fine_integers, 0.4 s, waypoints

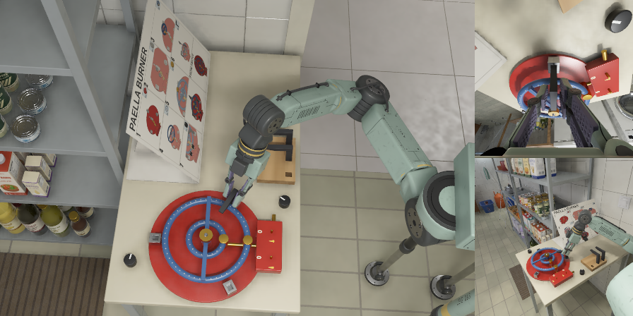R 684 -22 96, 18 40 -90, -91 41 0, 21. Camera 628 482 1323, 5 -44 -90, -99 -15 3
68449,-2232,9591,-14870,22962,3422,2090

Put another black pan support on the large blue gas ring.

68158,-2614,11488,-14684,23055,3386,2699
